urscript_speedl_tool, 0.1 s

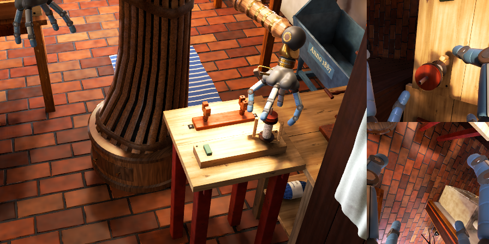R -473 983 1562, 26 92 -30, -13 -28 -95, 195, tips 0 -110 179, 109 0 179, 0 109 179, -109 0 179. L 359 1148 1336, -19 89 -41, -90 0 43, 131, tips 0 77 179, 146 0 158, 0 -73 179, -146 0 157. Camera 1312, 3 67 74, 100 -4 0

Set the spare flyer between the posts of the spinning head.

speedl(in_tool([0.000, 0.000, 0.000, 0.00, 0.00, 0.00]), a=5) # right
rq_move(0) # right
set_thumb([0.000, 0.000, 0.000]) # right
set_index([0.000, 0.000, 0.000]) # right
set_middle([0.000, 0.000, 0.000]) # right
set_ring([0.000, 0.000, 0.000]) # right
speedl(in_tool([-0.033, 0.006, 0.050, 0.39, 0.96, -0.62]), a=5) # left
rq_move(93) # left
set_thumb([0.000, 0.067, 0.000]) # left
set_index([0.000, 0.000, 0.000]) # left
set_middle([0.000, 0.048, -0.010]) # left
set_ring([0.011, 0.000, 0.011]) # left
